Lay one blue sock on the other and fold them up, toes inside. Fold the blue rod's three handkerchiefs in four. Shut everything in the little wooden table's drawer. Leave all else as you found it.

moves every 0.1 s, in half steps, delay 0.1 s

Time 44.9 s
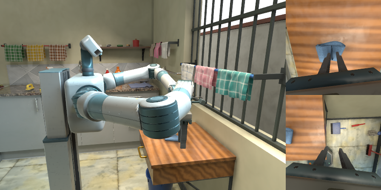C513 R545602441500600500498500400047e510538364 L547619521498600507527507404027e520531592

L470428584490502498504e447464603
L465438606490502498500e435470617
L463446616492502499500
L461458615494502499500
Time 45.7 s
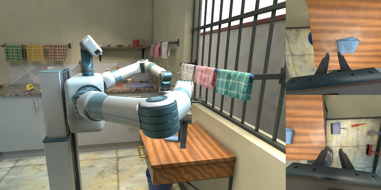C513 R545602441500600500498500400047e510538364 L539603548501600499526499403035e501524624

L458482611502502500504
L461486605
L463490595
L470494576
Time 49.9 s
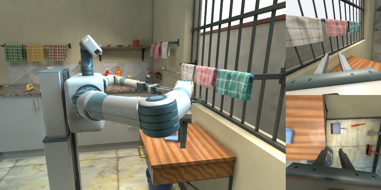C513 R545602441500600500498500400047e511538364 L556567582585504448448500414039e429558667

hold
hold
hold
B493499500
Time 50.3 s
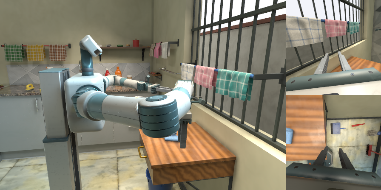C513 R545602441500600500498500400047e511538364 L556567582585504448448500414039e429559667

B480496501
B465494501
B452491502
B443490502
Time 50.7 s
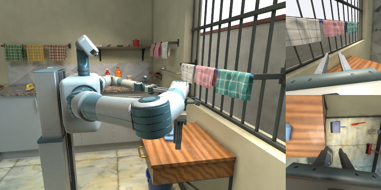C513 R537602439499600500498500400047e504538362 L547567579586504448448500414039e422558664

B439489502
B441489502
B446490502
B455492502
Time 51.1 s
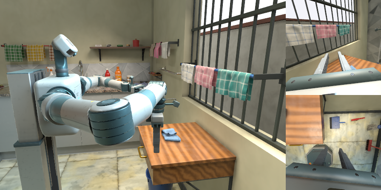C513 R512602431500600500499500400047e481538354 L522567572586504449449500414039e398559657

B468494501
B483497500
hold
hold
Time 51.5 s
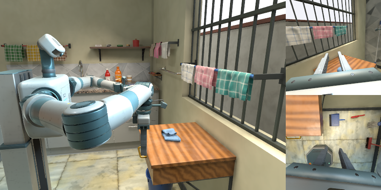C513 R501602427500600500499500400047e468538350 L510567568586504449449500414039e384559652

hold
hold
hold
hold
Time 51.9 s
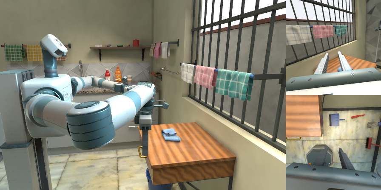C513 R502602428500600500499500400047e468538350 L512567568586504449449500414039e384559652

hold
hold
hold
hold
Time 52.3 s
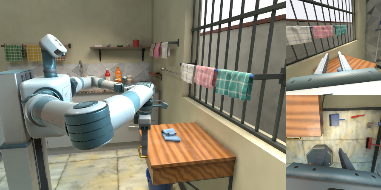C513 R502602428500600500499500400047e468538350 L511567568586504449449500414039e384559652

hold
R497498508500504500500
R497500518500510498497
R494500538500520498500
R491502557502528498497
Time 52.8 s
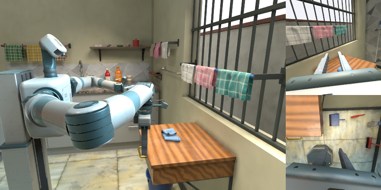C513 R502602428500600500497500400044e469538350 L511567568586504449449500414039e384559652

R488504577503538496500
R487508591503546496500
R486512601503550494500e559486574
R485516605503552496496
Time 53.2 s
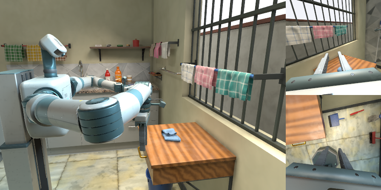C513 R501603439501600501480501402041e475537357 L511567568586504449449500414039e384559652

R485520607505552495500
R485522607505554495497
R485526607505554495500
R485528607505554497500
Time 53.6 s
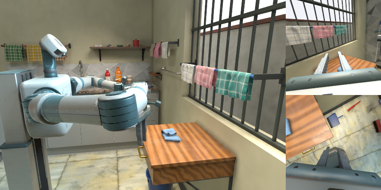C513 R499606455504600501454503411034e484536370 L511567568586504449449500414039e384559652

R483530607505554497500e552504606
R483532607505554497496
R483532609505554495500
R485534609505554495497
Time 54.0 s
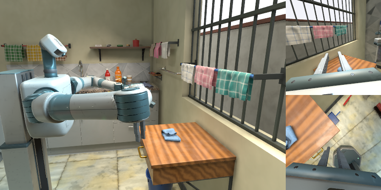C513 R497610469506600501434505425030e493536386 L511567569586504449449500414039e384559652

R482540615505552495500
R481546620507552495500
R480554624507552493500e528530632
R480562622509552493496
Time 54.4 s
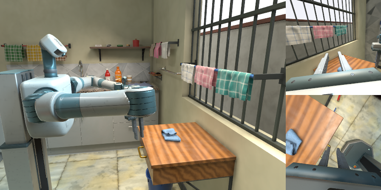C513 R495616489509600501414508450027e499539404 L511567569586504449449500414039e384559652

R483572607509552493500
R488580587509548495500
R492592562507536497500
R498596540
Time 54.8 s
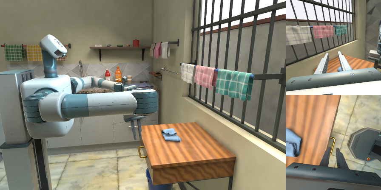C513 R492627506513599501404512475023e502545423 L511567569586504449449500414039e384559652

R500586522
R503566509
R499540504
R500520500500500498500
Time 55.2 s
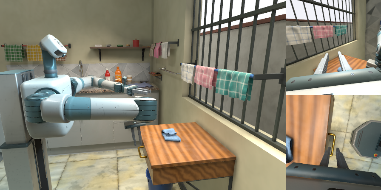C513 R493639511513599502402513484023e502555429 L511567569586504449449500414039e384559652

hold
hold
hold
hold
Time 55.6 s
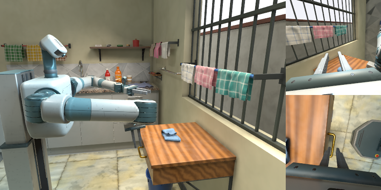C513 R493643512514599502402514484023e502557430 L511567569586504449449500414039e384559652

hold
hold
R499496496
hold
hold
R499498496
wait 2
